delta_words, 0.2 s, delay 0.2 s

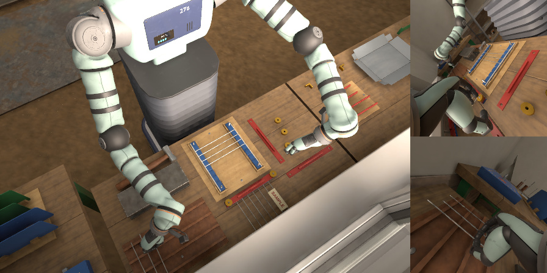R -167 982 57, 8 99 -14, -86 0 -51, 0, tips 15 33 90, 16 43 92, 6 37 54. L 320 903 372, 0 100 0, 94 0 33, 19, tips 14 -17 91, 14 -61 92, 5 -36 62. Base. Camera 1001, 0 90 43, 100 0 0

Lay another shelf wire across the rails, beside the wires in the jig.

R right 7 up 68 away 19 ccw 5t502517488i504484487m500501498 L right 0 close 1t500501500i500500500m500500500 B500500500
